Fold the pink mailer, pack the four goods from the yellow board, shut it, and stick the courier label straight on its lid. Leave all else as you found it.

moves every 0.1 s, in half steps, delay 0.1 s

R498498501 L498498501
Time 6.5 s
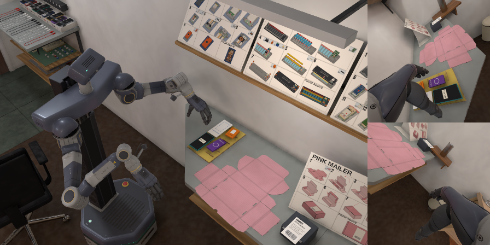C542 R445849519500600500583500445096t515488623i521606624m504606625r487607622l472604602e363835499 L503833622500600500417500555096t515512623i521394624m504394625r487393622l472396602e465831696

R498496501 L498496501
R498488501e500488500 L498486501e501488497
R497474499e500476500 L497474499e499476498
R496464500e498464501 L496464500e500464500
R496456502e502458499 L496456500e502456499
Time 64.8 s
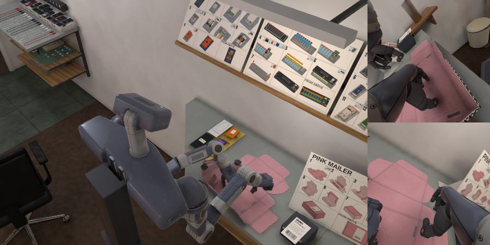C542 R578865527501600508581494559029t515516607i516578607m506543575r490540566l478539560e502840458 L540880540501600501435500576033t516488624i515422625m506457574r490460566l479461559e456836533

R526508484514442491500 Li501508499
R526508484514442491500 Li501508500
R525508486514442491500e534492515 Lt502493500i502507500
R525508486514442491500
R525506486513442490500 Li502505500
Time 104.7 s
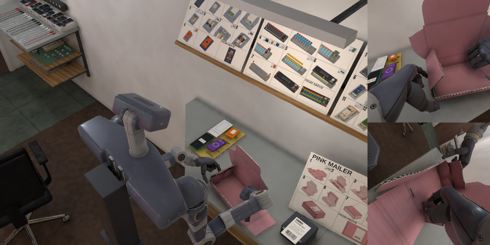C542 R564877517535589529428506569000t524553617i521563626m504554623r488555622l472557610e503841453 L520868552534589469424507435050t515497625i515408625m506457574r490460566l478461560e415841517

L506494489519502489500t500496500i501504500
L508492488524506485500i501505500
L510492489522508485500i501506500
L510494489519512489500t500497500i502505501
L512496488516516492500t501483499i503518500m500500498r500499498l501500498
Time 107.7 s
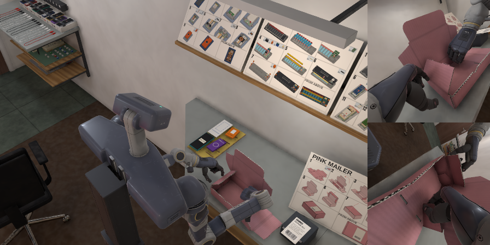C542 R565878517536589527428508569000t526551619i518558624m505549621r488555622l477555608e503841453 L524866549538591481409533473035t515489625i514420625m507457575r490460566l479461560e413841518

Li504492501
Li504491501
hold
R487528500 L503504492i505490501
R489528501 L497504499i505489501
R492528502 L495500498498504501500t500502500i505487500
R494528501 L494498492499500498500
R496528502 L494494487501498497500t500505500i504487499
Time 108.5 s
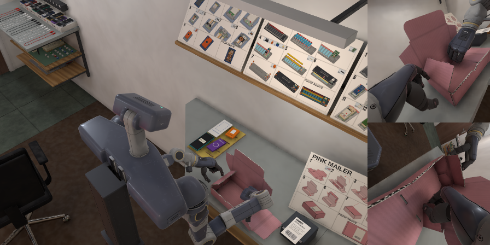C542 R565878517536589528428508569000t526551619i518558624m505549621r488555622l477555608e503841453 L522866549538591481409532474038t515489625i516416626m507457575r490460566l479461560e412841517

L492496484502498499500t500505500i502491499
R496528502497500503500 L492498484500494500500t500506500i500494499
L494496483501490497500t500506500i501496499
L496496482501484497500i497501500
L496496482501480497500t500504500i496503501
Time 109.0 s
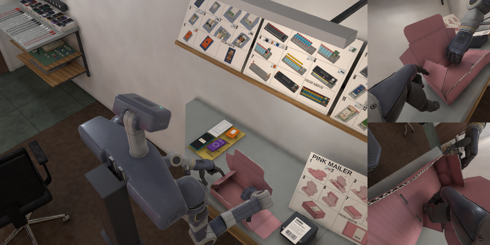C542 R566878517535589528428507569000t526552619i518558625m505549621r488555622l478555608e504841454 L520864544541590484412535467054t515498625i520400625m507457575r490460566l479461560e404839516

L498496481503478497500t500503500i496504501
L499496478503478497500
L500496485500484496500i499501500
hold
hold
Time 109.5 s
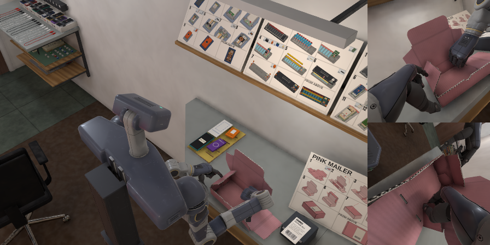C542 R566878517535589528428507569000t526552619i518558625m505549621r488555622l478555608e504841454 L519863539547588493420539453056t515501625i515404626m507457575r490460566l479461560e399837512

hold
hold
R496528502
L500504504
hold
hold
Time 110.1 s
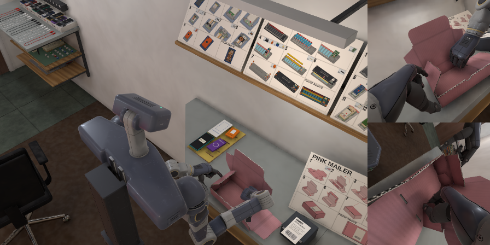C542 R566878517535589528428507569000t526552618i518558625m505549621r488555622l478555608e504841454 L519863540547588493420538453056t515501625i515404626m507457575r490460566l479461560e399837512

L506502493505492496500t500501500
L510502484507486492500
L515502484505492497500t500493501i500507501m500500499r500500499l500500499
L515504491503500505500t500497500i500503500r500499500l501500500
L513508499501506511500t500497500i500504500r500499500
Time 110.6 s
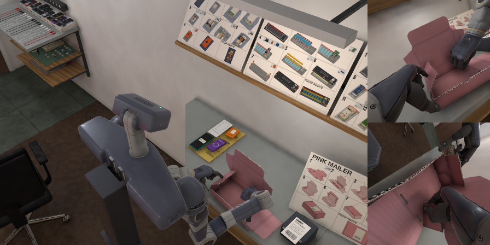C542 R566878517535589528428507569000t526552618i518558625m505549621r488555622l478555608e504841454 L521864537548588500424541450051t515498625i515408626m507457574r490460566l479461559e401836509

L511510499500508513500t500499499r500500501l500500501
L511510499498508514500t500498500i501504500m500500501
L512510501498508514500t500497500
L512510501499506516500t500496500i501504500
L510510502499506516500t500492500i501508500m500500499r500500499l500500499
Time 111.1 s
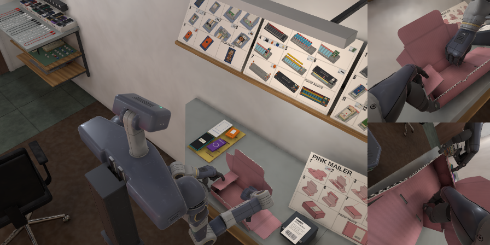C542 R566878517535589528428507569000t526552618i518558625m505549621r488555622l478555608e504841454 L523865537538593496417532455048t515497625i515411625m507457575r490460567l478461560e405839513

L507508501t501474498i502525498m500500497r500500497l501500497
Lt502458492i504541492
Lt502465493i503536493m500500497r500500497l501499497
Lt502471492i503526492m500500497r500500497l501500497
Lt501487497i500507499m500500497r500500497l501500498
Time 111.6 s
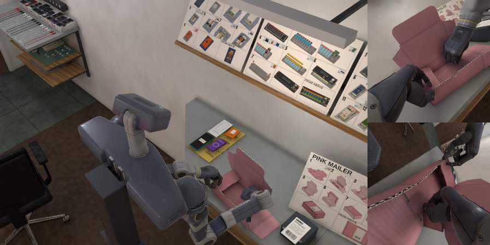C542 R566878517535589528428507569000t526552618i518558625m505549621r488555622l476556609e504841454 L523866536533594495414527457000t515466622i518448620m507456570r490460563l479460556e409840515

Lt501495499i499497502m500500497r500500497l500500498
Lt500503502i498491505m500500497r500500497l500500498
Lt500504502i498489505m500500497
Li498492504m500500497r500499498l500499499
Lt500500501i499496502m500499499r499498499
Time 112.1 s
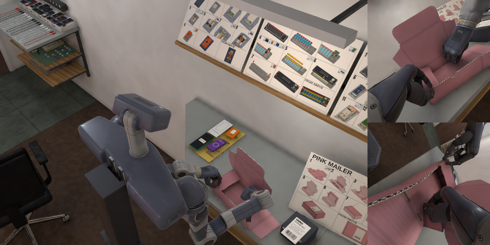C542 R566878517535590528428507569000t526552618i518558625m505549621r488555622l475556609e504841454 L524866536533594495414527457001t515467623i517444623m507456566r491460559l479460553e409840515

Lm500500501r499498500l500499501
Lt500499500i499497501m500500502r500499502
Lm500500503r500500502l500500502
Lr500501502
Li499497502m500500502r500501502l500501502
Lm499500502
Lt500500501
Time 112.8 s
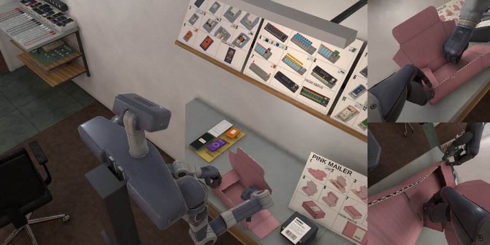C542 R566878517535589528428507569000t526552618i518558625m505549621r488555622l475556609e504841454 L524866536533594495414527457002t515467624i516444624m507456569r490459562l478460556e409840515

Lt500499500r500500501l501500501
Lm500500501
Lt500499500r500500501
L501512506m500500502r500500501l500500501
L499518507
L497520508r500500501
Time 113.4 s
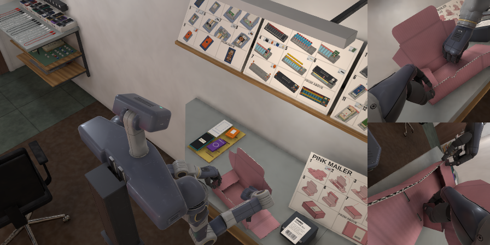C542 R566878517535589528428507569000t526552618i518558625m505549621r488555622l475556609e504841454 L523867536533594495414528457002t515467624i516443624m506456572r490459563l479460557e408840515

L497520508
L498522510
L496520511r500500501
Lm500500501
L499508507l500500501
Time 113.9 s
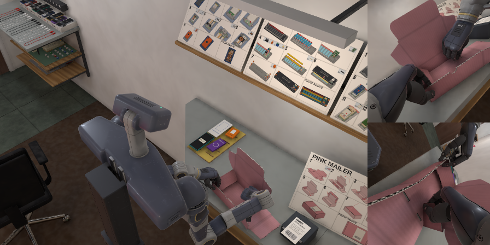C542 R566878517535590528428507569000t526552618i518558625m505549621r488555622l475556609e504841454 L523870537533594495414528457003t515467624i516442625m506456572r490459564l478460558e407840514

hold
hold
L498506505500506509500
L496506506500514513500
L498504505500518515500t500501500i500499500
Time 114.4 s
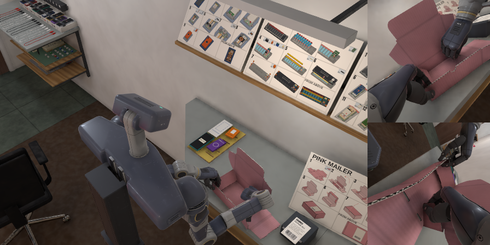C542 R566878517535590528428507569000t526552618i518559625m505549621r488555622l475556609e504841454 L522871537528596493411523461003t515466624i516440625m506456573r490459565l478460559e409840515

L497502503500518515500t500503500i500497500m500500501r500500501
L495502503500518513500t500507500i499494500l501500501
L495502503500518513500i499494500
L496502502500518515500
L499500503500516513500i499497500
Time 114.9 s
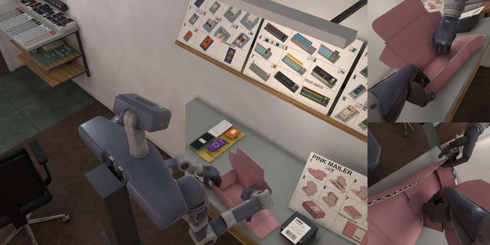C542 R566878517535590528428507569000t526552618i518559625m505549621r488555622l475556609e504841454 L520871537513599490403511478014t515473624i515432626m506456574r490459566l479460559e416842518

L499500503500510509500
hold
Li499501499
hold
L502502504500502500500t500503500i500499499
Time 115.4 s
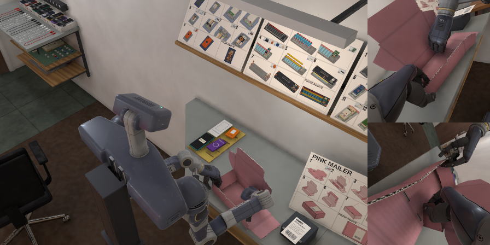C542 R566878517535590528428507569000t526552618i518559625m505549621r488555622l475556609e504841454 L520871537509599489402507483015t515473624i515430625m506456574r490459566l479460559e418842519

L502502508501518502500i500499500
L501502513503536503500
L504502514504542505500
L504502514504544505500t500501500i499499500
L504502514503546503500
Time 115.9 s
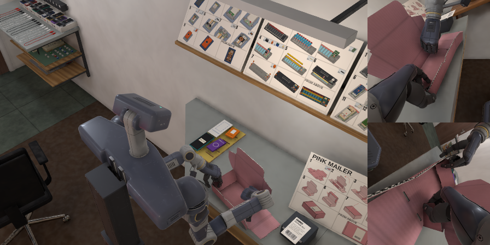C542 R566878517535590528428507569000t526552618i518559625m505549621r488555622l475556609e504841454 L520871539503599490401505514019t515476624i515429625m506456574r490459566l479460559e426843522

L506502513503546503500
L506502513503544501500l500501500
L507502510502544499500
L507502510504544498500i499501500
L508500507504546498500t500496500i500499500
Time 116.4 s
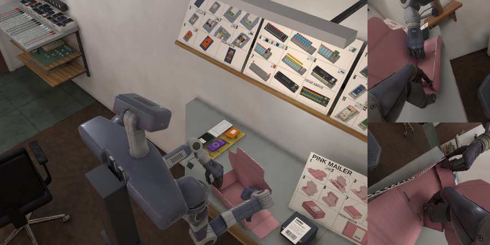C542 R566878517535590528428507569000t526552618i518559625m505549621r488555622l475556609e504841454 L521871542500600493416503554020t515477624i515428625m506456574r490459566l479461559e437842528

L508500507502546499500t500498500i500502500
L509500505503544501500i501502500m500500499r500500499l500499499
L510500502503544503500m500500498r500500498l500499498
L510500502501542502500
L507502501501526502500t500499500i500502500
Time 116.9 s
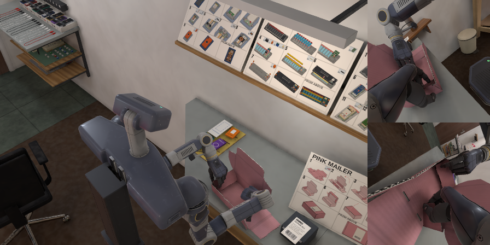C542 R566878518535590528428507569000t526552618i518559625m505549621r488555622l475556609e504841454 L523871543497600496446502584017t515475624i515429625m506456572r490459564l479460558e449838536

hold
L501500502500500500500m500500499
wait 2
Lt500499500i500502500
Lr500500499
hold
L500504500500498500500t501494498i501508498
